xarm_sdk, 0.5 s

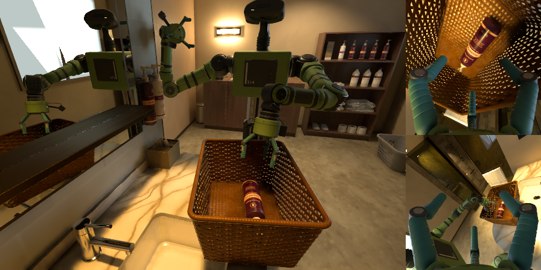R 337 -310 1400, 72 69 -7, 68 -72 -15, 102. L 590 33 992, 26 -10 -96, -91 30 -28, 102. Camera 1227 17 1357, -88 -25 -40, -27 96 -1
right.set_servo_cartesian([337.2, -309.8, 1399.5, -115.0, -80.5, -21.2])
right.set_gripper_position(849)
left.set_servo_cartesian([589.6, 32.8, 991.6, -164.0, -0.9, -108.6])
left.set_gripper_position(850)

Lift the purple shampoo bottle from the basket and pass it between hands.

right.set_servo_cartesian([337.3, -309.8, 1399.5, -114.8, -80.5, -21.3])
left.set_servo_cartesian([595.8, 32.5, 934.7, -171.3, 3.4, -109.2])
